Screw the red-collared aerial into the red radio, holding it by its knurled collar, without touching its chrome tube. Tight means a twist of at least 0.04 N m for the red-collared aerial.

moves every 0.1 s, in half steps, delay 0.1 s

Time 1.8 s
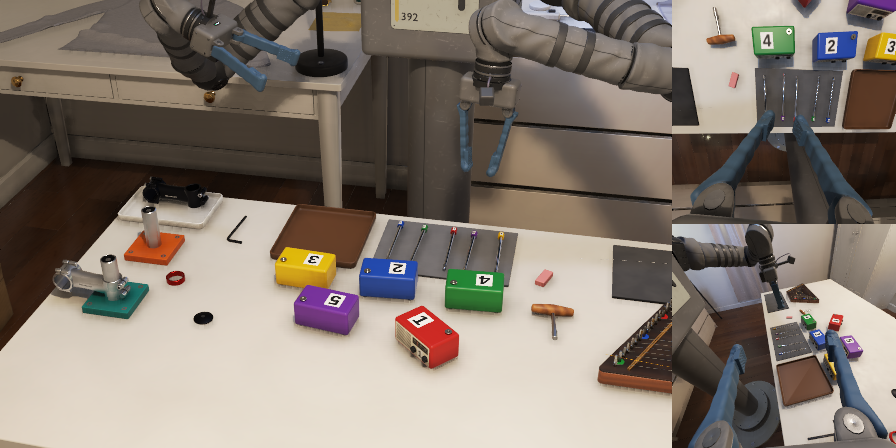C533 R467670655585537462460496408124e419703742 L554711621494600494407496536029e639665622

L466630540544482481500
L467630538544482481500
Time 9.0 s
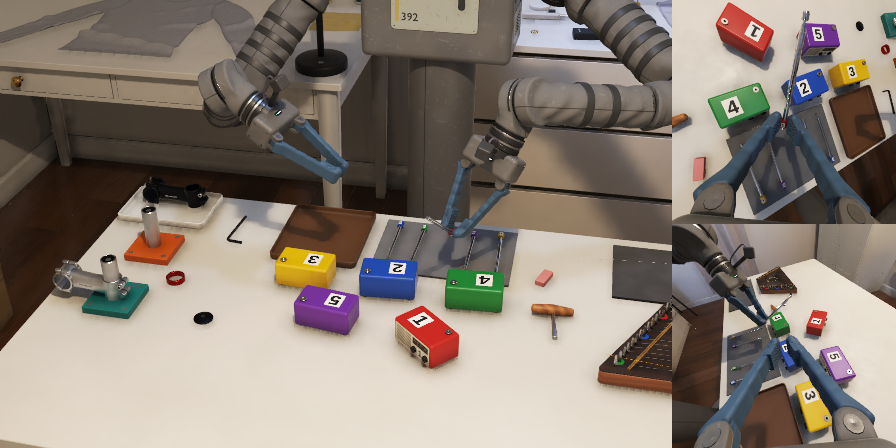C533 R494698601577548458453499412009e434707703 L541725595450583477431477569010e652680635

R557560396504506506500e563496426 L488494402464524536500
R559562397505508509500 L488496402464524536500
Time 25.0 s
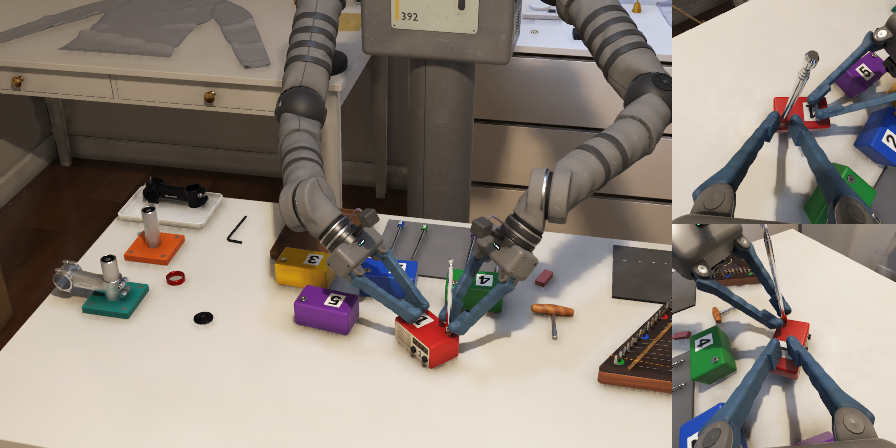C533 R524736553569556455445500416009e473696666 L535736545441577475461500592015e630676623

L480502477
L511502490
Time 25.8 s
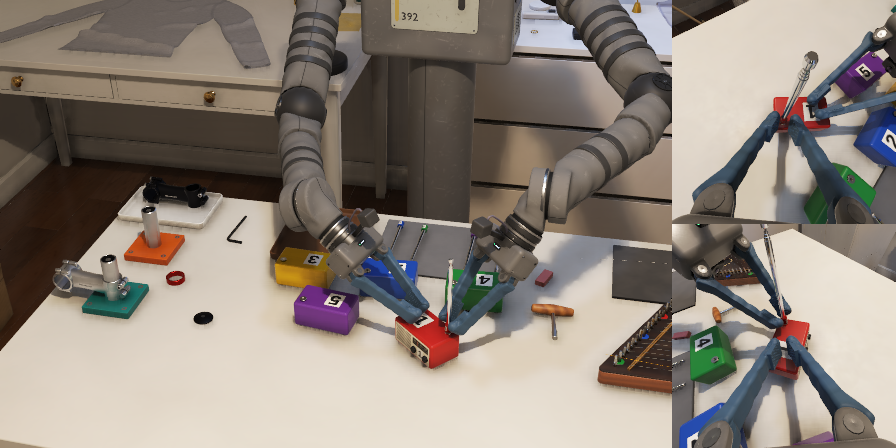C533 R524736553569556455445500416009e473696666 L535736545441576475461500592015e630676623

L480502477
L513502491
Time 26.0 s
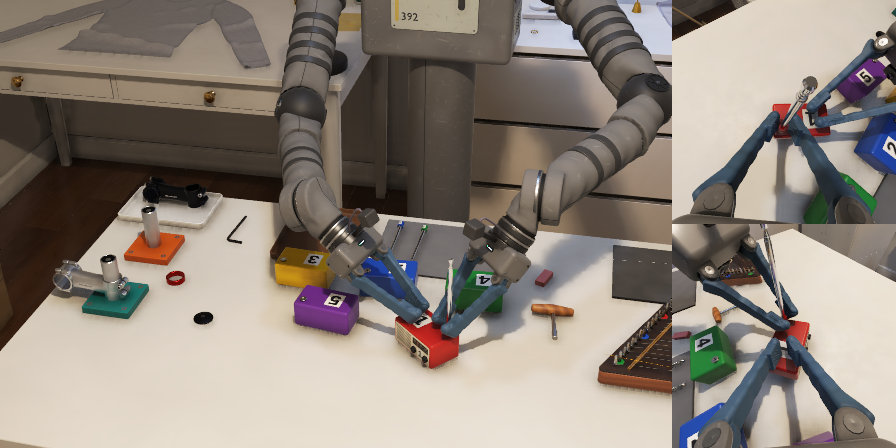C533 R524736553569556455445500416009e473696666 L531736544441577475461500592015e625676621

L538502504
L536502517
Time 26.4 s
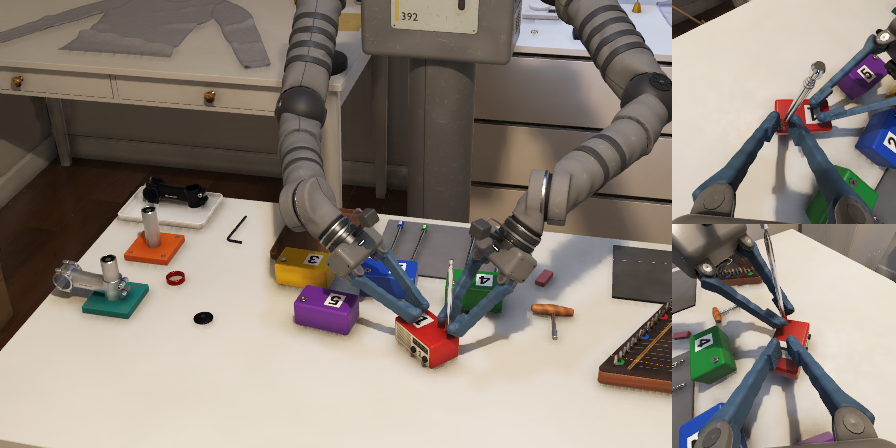C533 R524736553569556455445500416009e473696666 L536736545441577475461500592015e630676622

L461500493
L464502479
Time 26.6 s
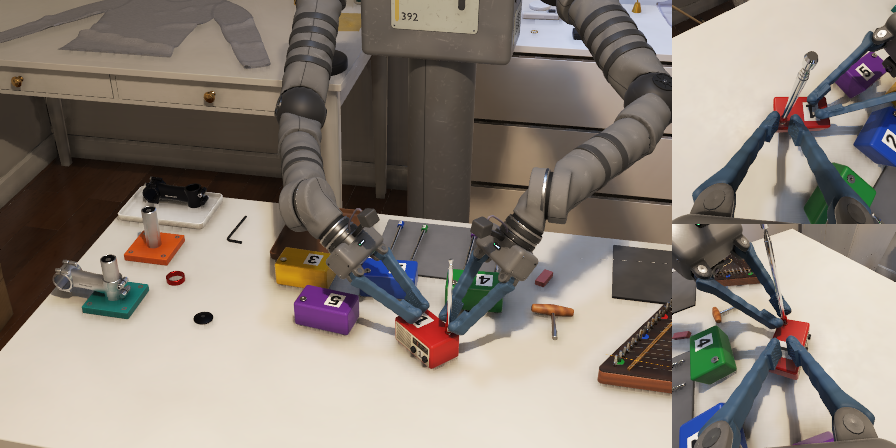C533 R524736553569556455445500416009e473696666 L534736545441577475461500592015e629676622

L480502477
L513502491
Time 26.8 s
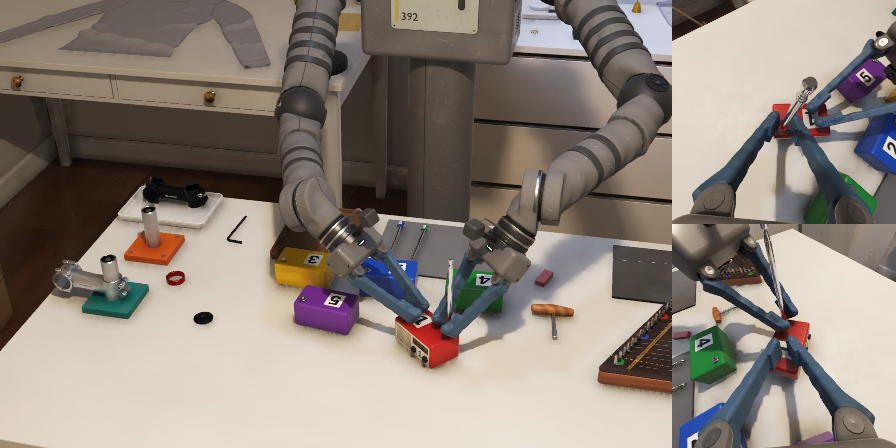C533 R524736553569556455445500416009e473696666 L532736544441577475461500592015e627676622

L538502504
L535500519
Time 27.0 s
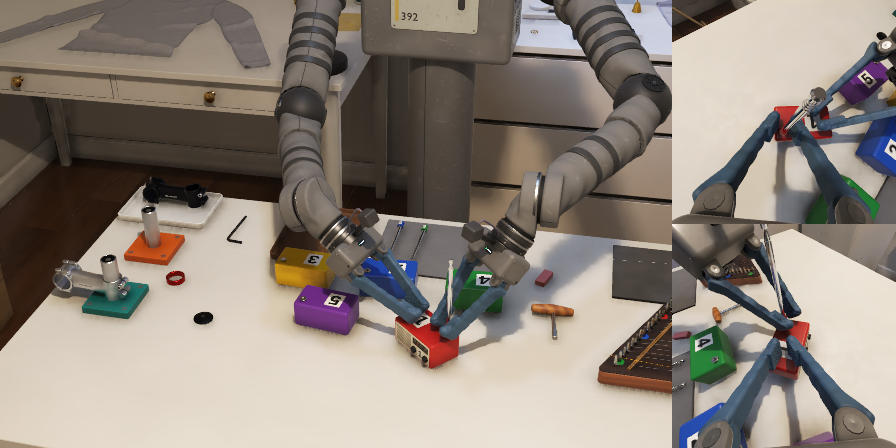C533 R524736553569556455445500416009e473696666 L532736543441577476462500592015e625676621

L519502520
L488502508
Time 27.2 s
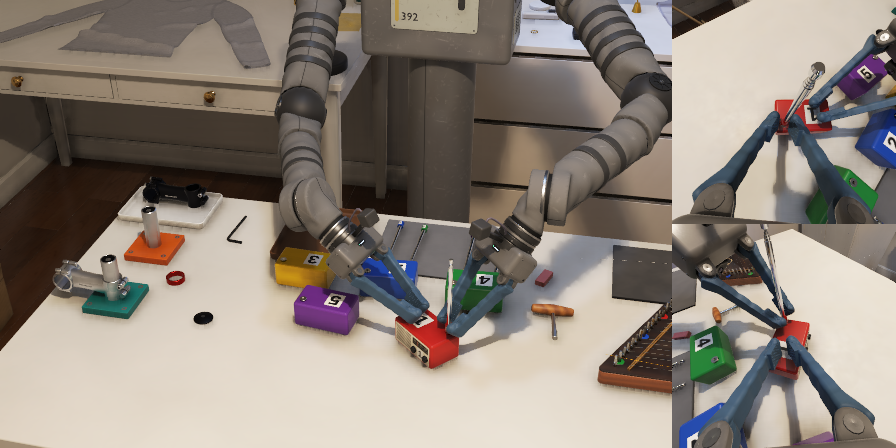C533 R524736553569556455445500416009e473696666 L536736545441577475461500592015e630676622

L461502493
L464502479
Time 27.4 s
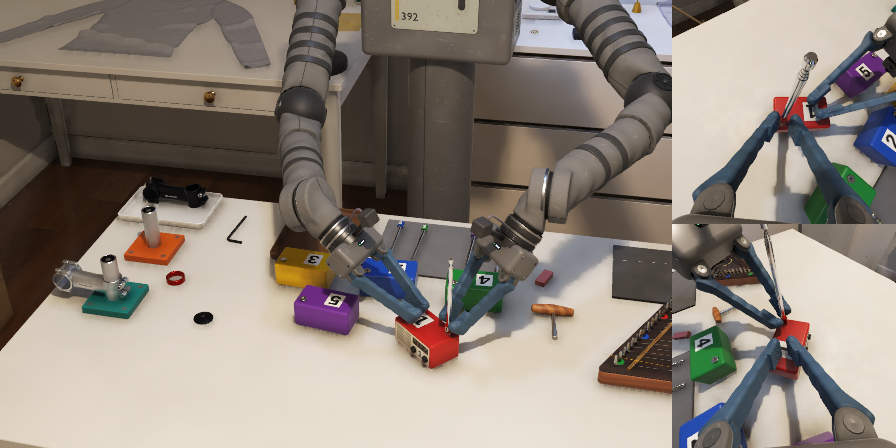C533 R524736553569556455445500416009e473696666 L535736545441577475461500592015e630676623

L480502477
L511502490
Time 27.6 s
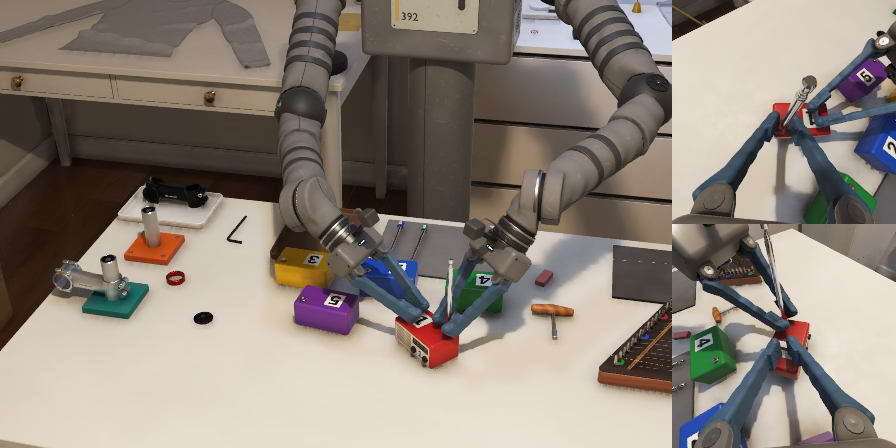C533 R524736553569556455445500416009e473696666 L532736544441577475461500592015e627676622

L537502502
L527500508
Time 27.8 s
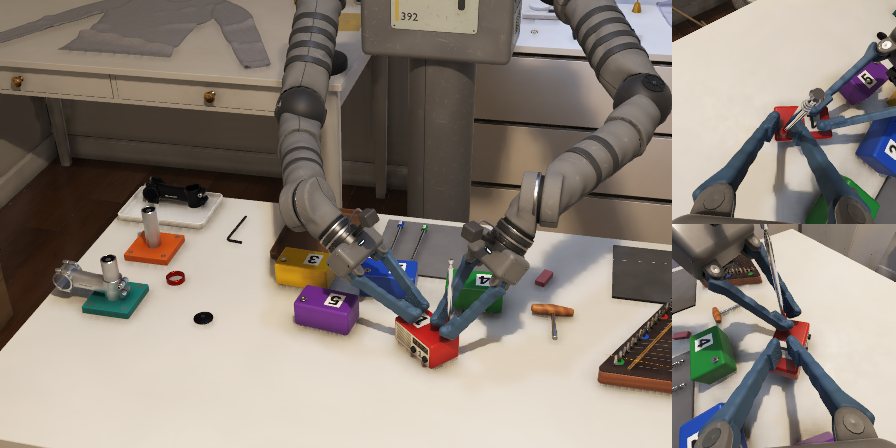C533 R524736553569556455445500416009e473696666 L533736543440576476462500592015e626676621

L507502503
L494502499
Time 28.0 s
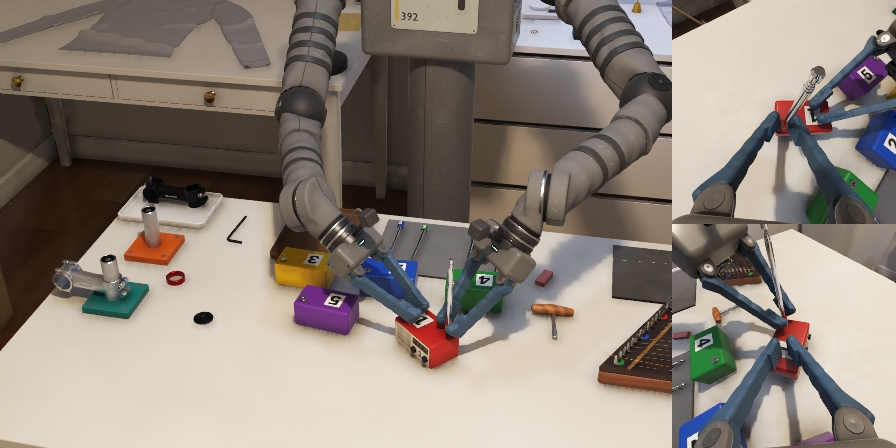C533 R524736553569556455445500416009e473696666 L534736544441577475461500592015e628676622

L490502498
hold
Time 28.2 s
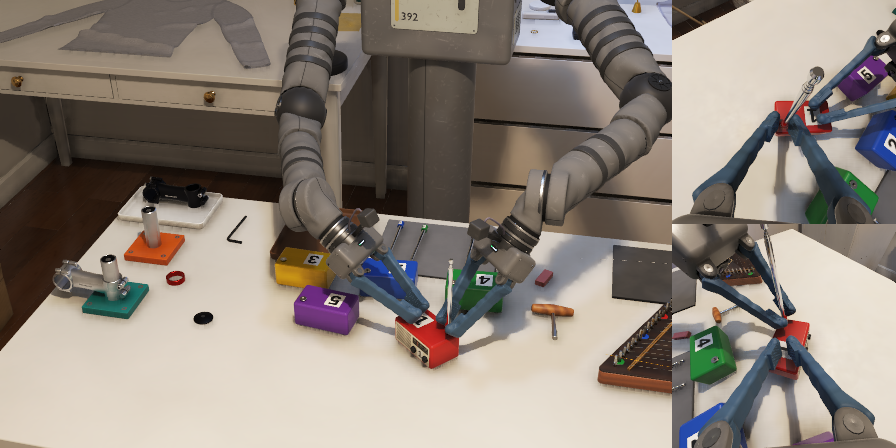C533 R524736553569556455445500416009e473696666 L534736544441577475461500592015e628676622

hold
hold
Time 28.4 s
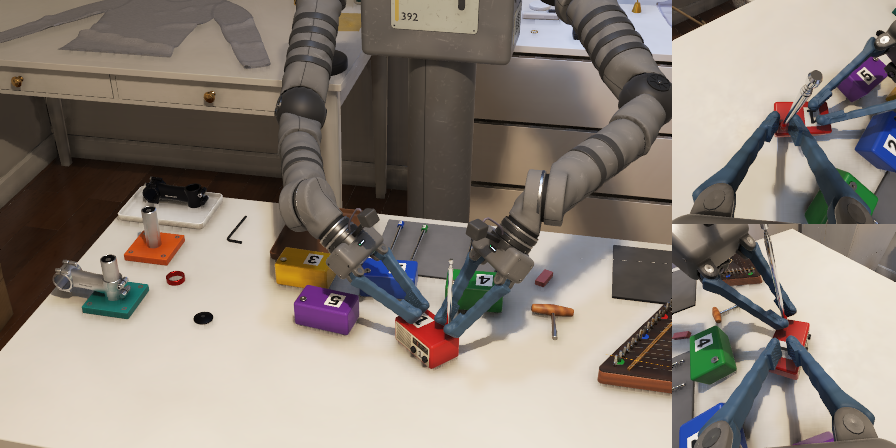C533 R524736553569556455445500416009e473696666 L533736544441577475461500592015e627676622

hold
L500502500500500500485
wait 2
L501502498
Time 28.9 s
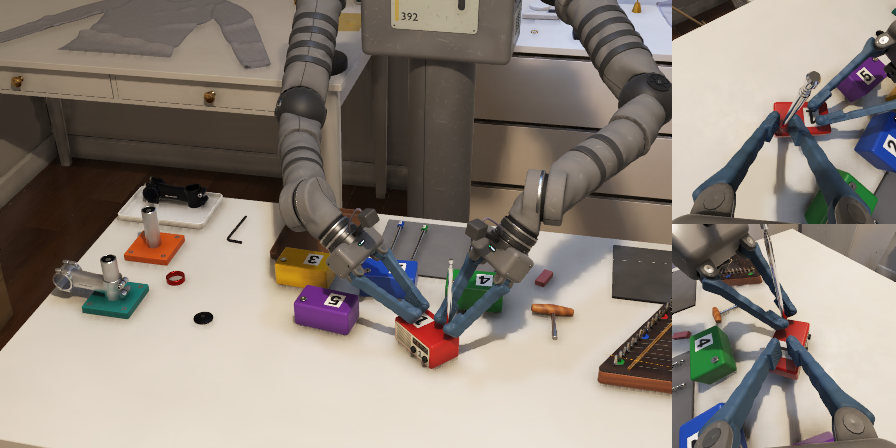C533 R524736553569556455445500416009e473696666 L533736544441577475461500592014e628676622

hold
hold
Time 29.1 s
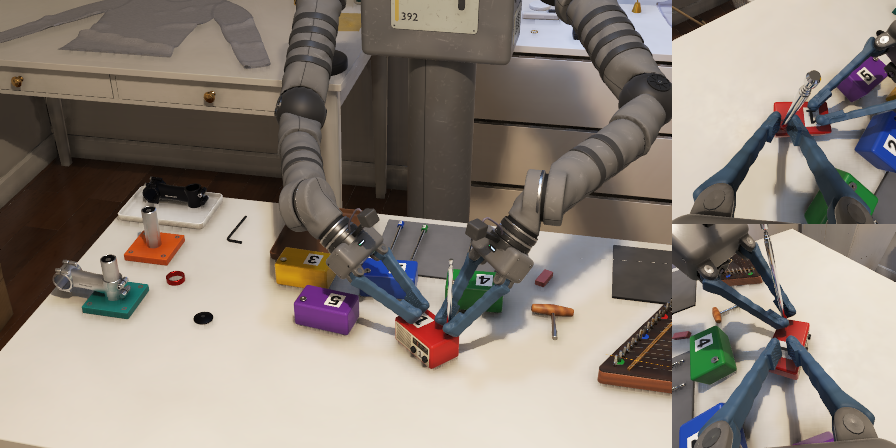C533 R524736553569556455445500416009e473696666 L533736544441577475461500592010e628676622

L501502498500510500500
L500502500500524500500
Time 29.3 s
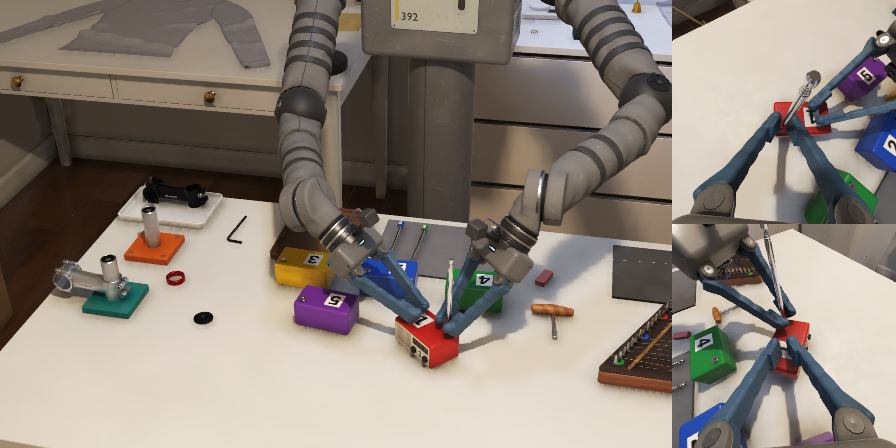C533 R524736553569556455445500416009e473696666 L533736544441577475461500592010e627676622

L500502500500540500500
L500502500500548500500
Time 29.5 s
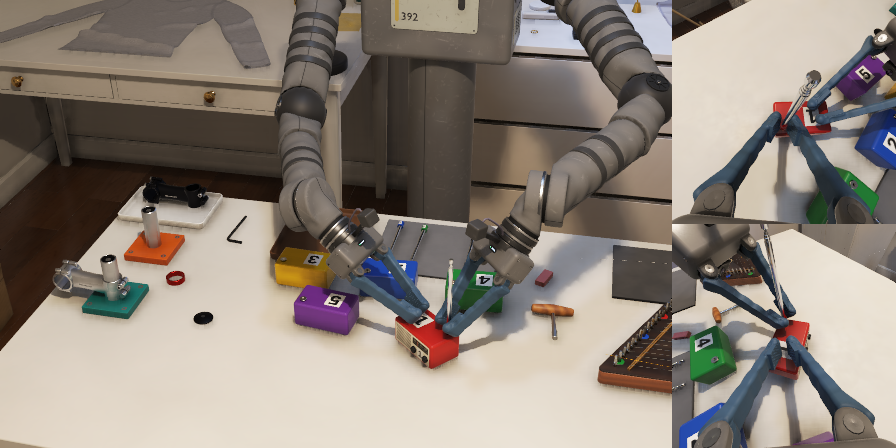C533 R524736553569556455445500416009e473696666 L533736544439577479467500595010e625676621

L500502500500552500500
L500502500500554500500
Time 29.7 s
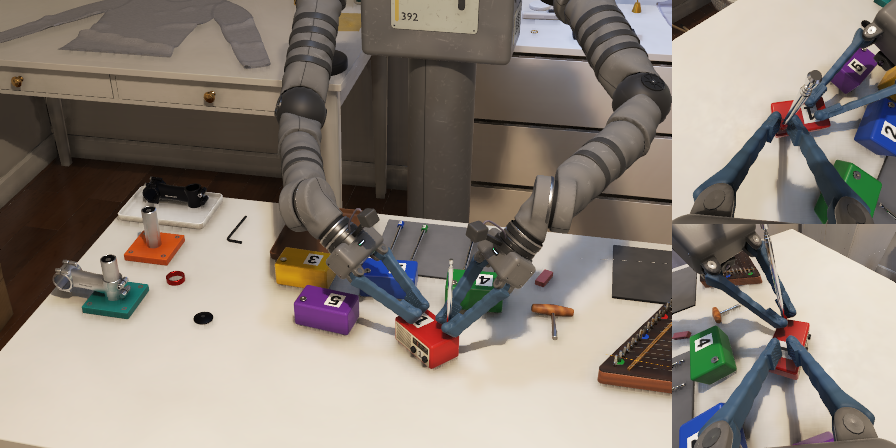C533 R524736553569556455445500416009e473696666 L533736544437577488480499598010e621674619

L500502500498546499500
L498502499498530499500
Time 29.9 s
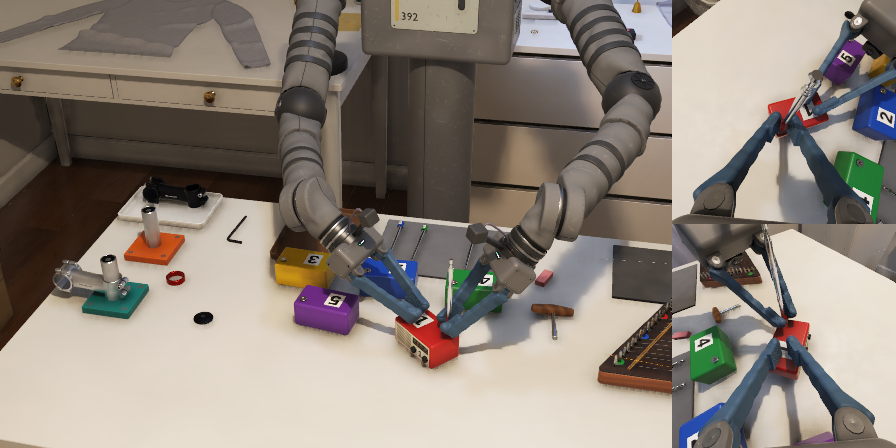C533 R524736553569556455445500416009e473696666 L533736545436576497494499600010e614672618

hold
hold
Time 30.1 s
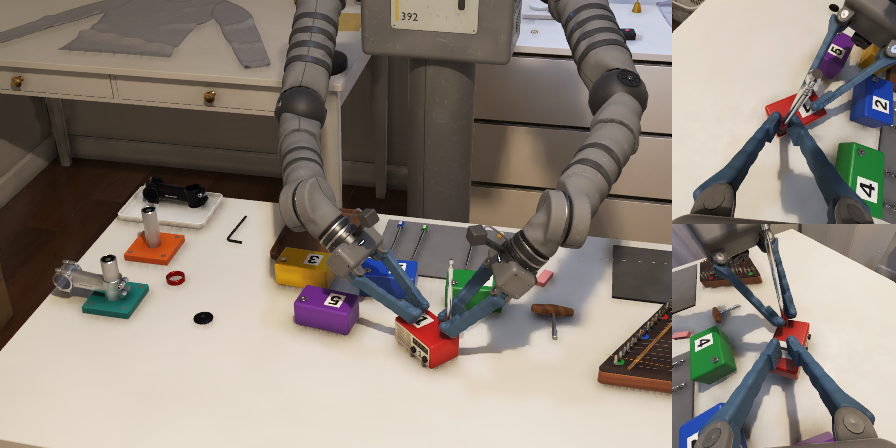C533 R524736553569556455445500416009e473696666 L533736545436577502502500600010e611671617

hold
hold
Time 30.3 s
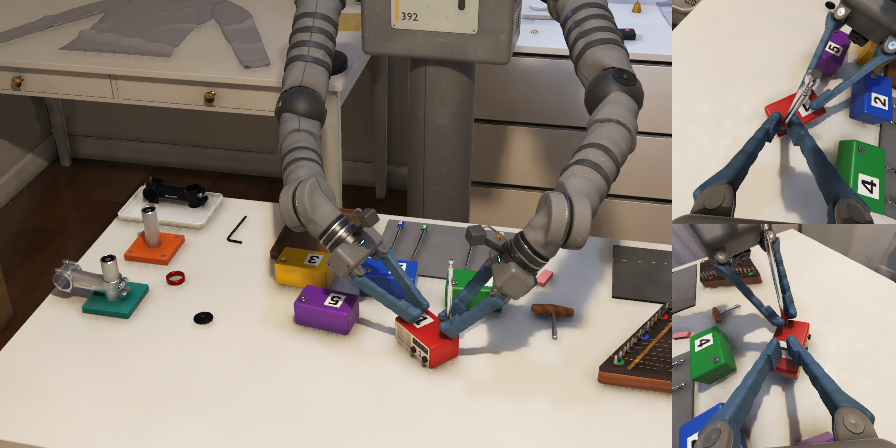C533 R524736553569556455445500416009e473696666 L533736545436577502503500600010e611671617

hold
L499502497500502500524
hold
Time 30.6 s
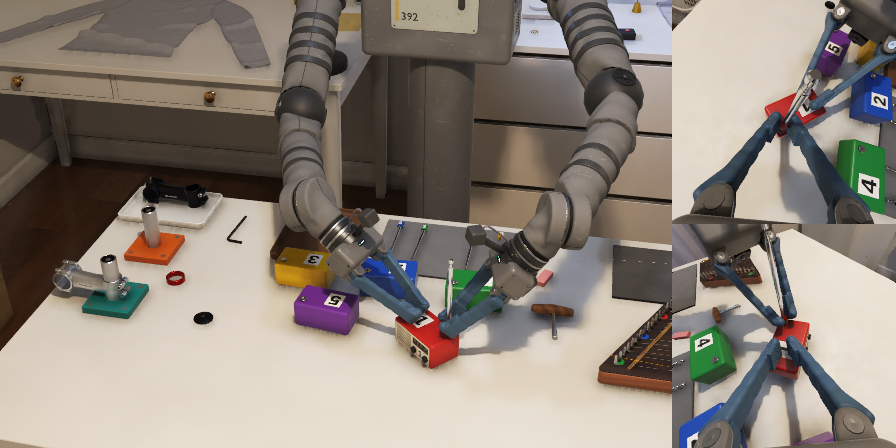C533 R524736553569556455445500416009e473696666 L533736545436577503504500600010e611671617

hold
L499502497500500500500
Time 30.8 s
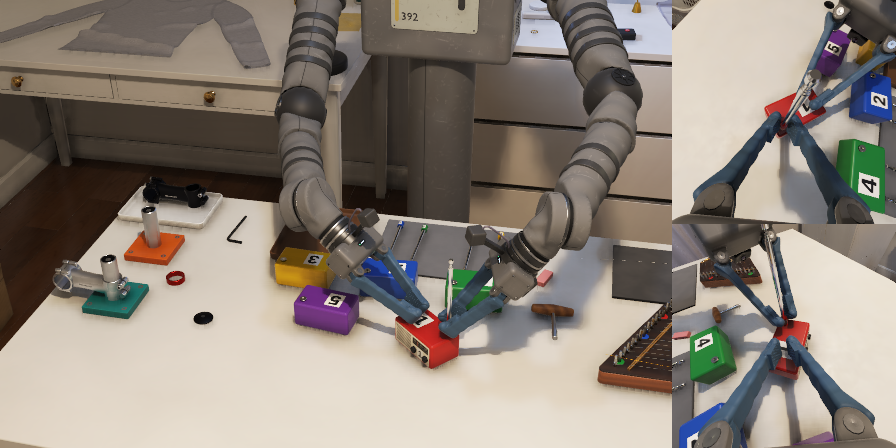C533 R524736553569556455445500416009e473696666 L533736545436577503504500600012e610671617

hold
hold
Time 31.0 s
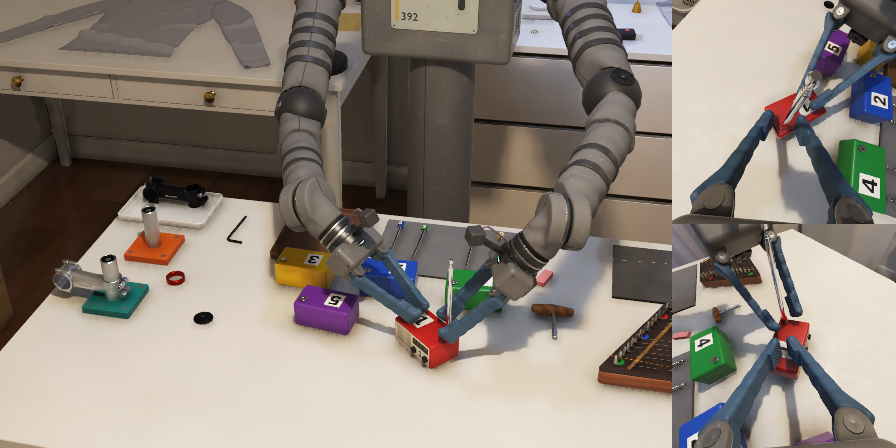C533 R524736553569556455445500416009e473696666 L533736545436577503504500600034e610671617

R499516502 L510498498
R498498504 L525494498
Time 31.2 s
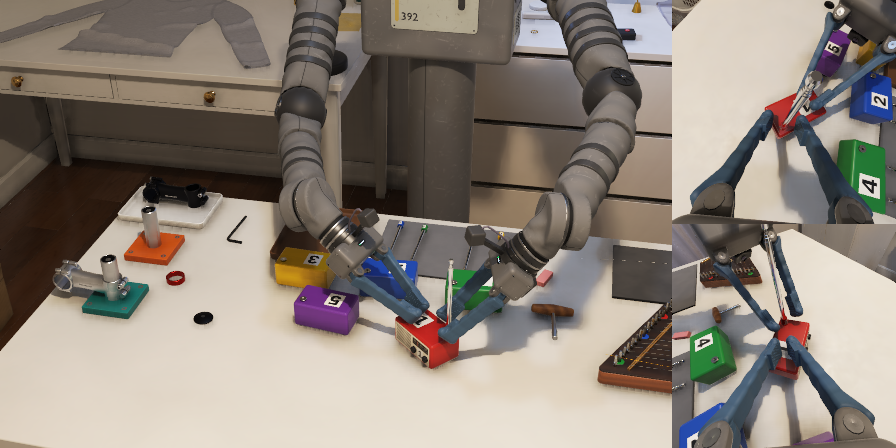C533 R524736553569556455445500416009e473696666 L533736545436577503504500600034e610671617

R490470507 L550484497
R477432516 L576470498
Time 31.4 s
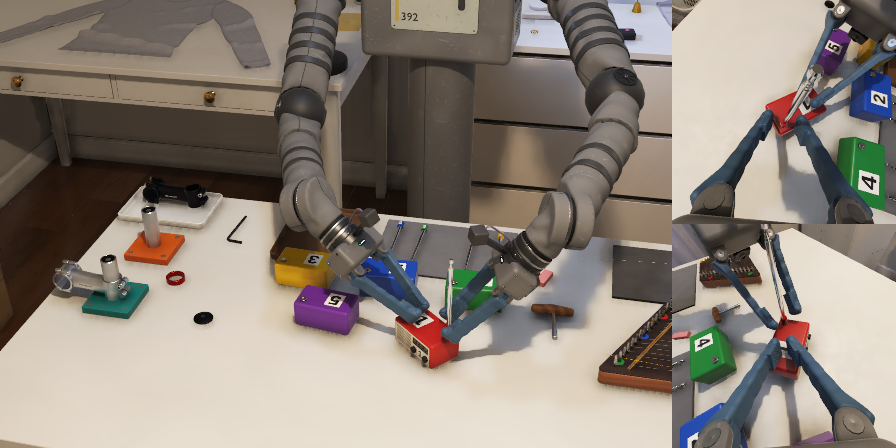C533 R524736553569557455445500416009e473696666 L535735544436577503504500600034e611671617

R459402527 L596452498
R438394540e427504526 L609434498
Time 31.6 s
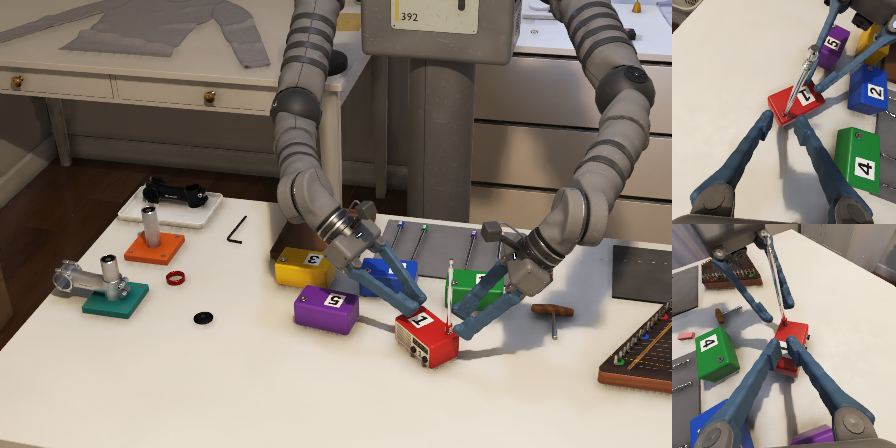C533 R521728555568557455445500417009e468697667 L543732544436577503504500600034e619669617

R425408549 L607424497
R418426553 L596422498
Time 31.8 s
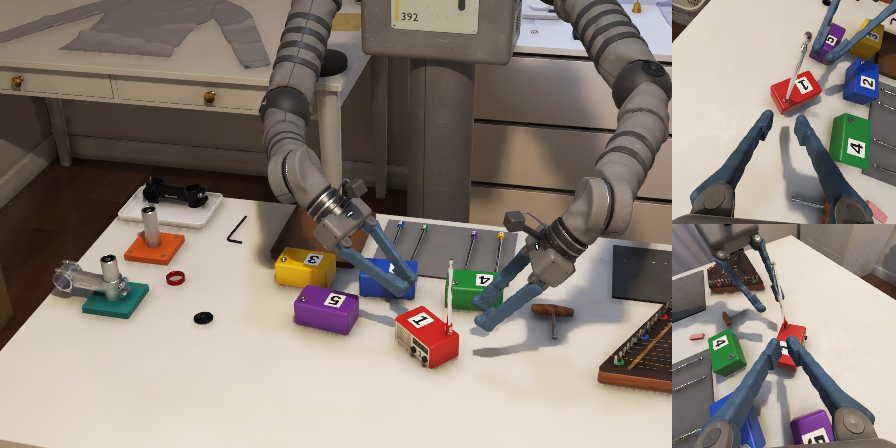C533 R517722557568557454445499417009e465697668 L549728544436577502504500600034e623668618

R433450544 L572436498
R457472531 L544460500
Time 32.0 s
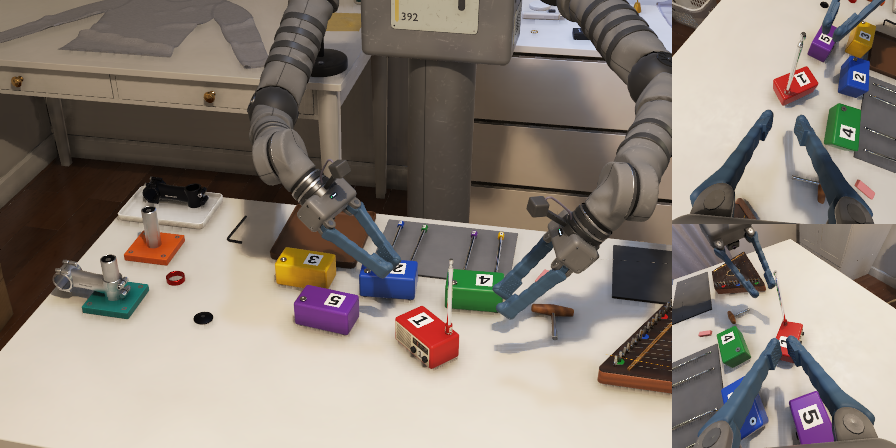C533 R510716562568557454445499417009e457698673 L558721543436577502504500600034e632664619

R480486515
hold
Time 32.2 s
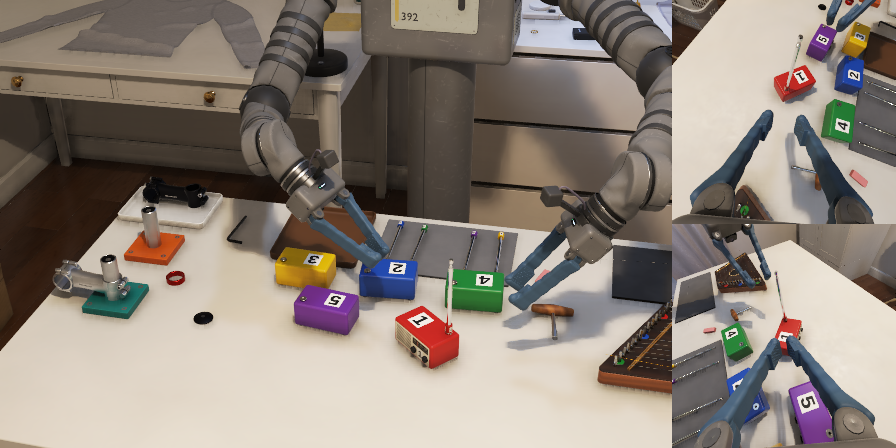C533 R508714564568557455445500417009e455698674 L561719543436577503504500600034e633663619

hold
hold
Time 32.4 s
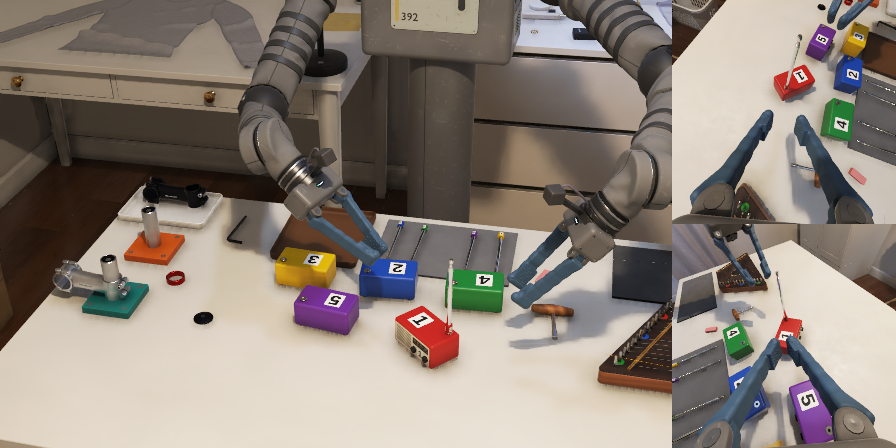C533 R508714564569557455445500416009e454698674 L561719543436577503504500600034e633662619

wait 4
L499498502
hold
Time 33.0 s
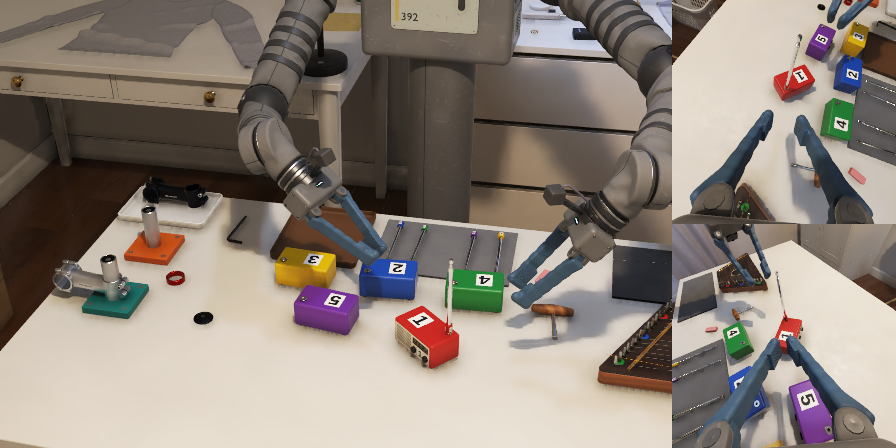C533 R507714564569557455445500416009e454698674 L561719543436577503504500600034e633662619

hold
L500500500
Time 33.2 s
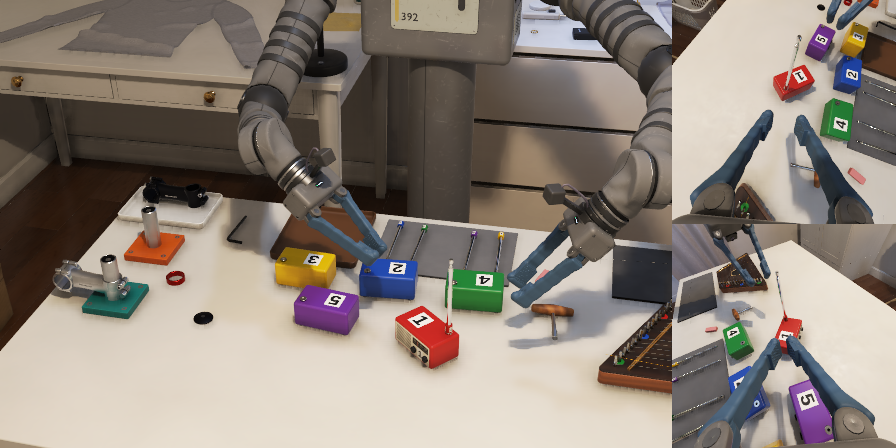C533 R507714564569557455445500416009e454698674 L561718544436577503504500600034e633662619

hold
hold
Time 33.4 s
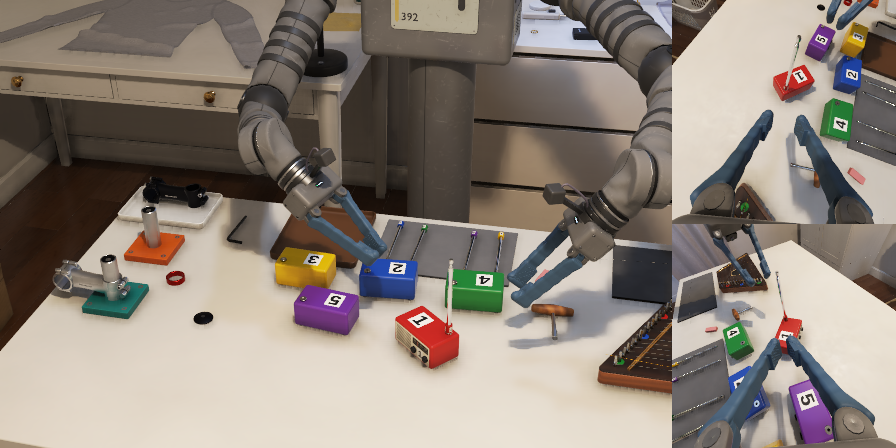C533 R507714564569557455445500416009e454698674 L561718544436577503504500600034e633662619

hold
hold
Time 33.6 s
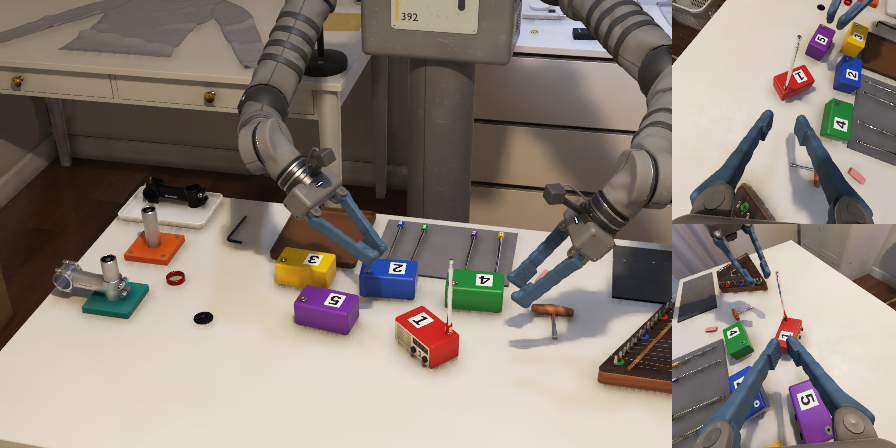C533 R507714564569557455445500416009e454698674 L561718544436577503504500600034e633662619

hold
hold
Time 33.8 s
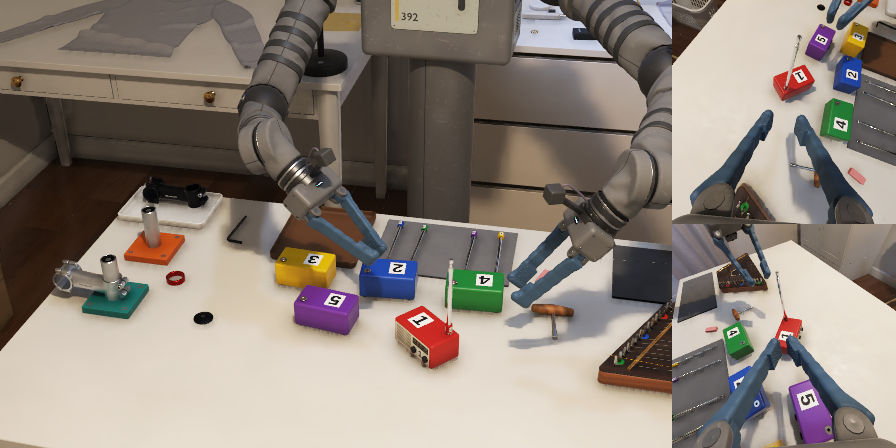C533 R507714564569557455445500416009e454698674 L561718544436577503504500600034e633662619

done
